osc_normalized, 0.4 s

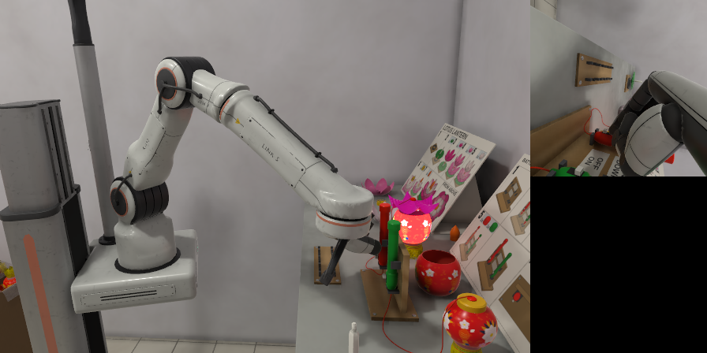R 589 -235 890, 75 27 -60, -34 94 0, 0, tips 30 62 114, 24 68 177, 9 62 106, -14 57 94, -32 55 85. Camera 247 -995 1285, 14 96 -26, 99 -15 -5

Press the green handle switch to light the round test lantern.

[-0.207, -0.139, 0.113, 0.015, 0.012, -0.210, 1.00, 0.000, 0.000, 0.000, 0.000, 0.000, 0.000, 0.000, 0.000, 0.000, 0.000, 0.000, 0.000, 0.000, 0.000, 0.000]
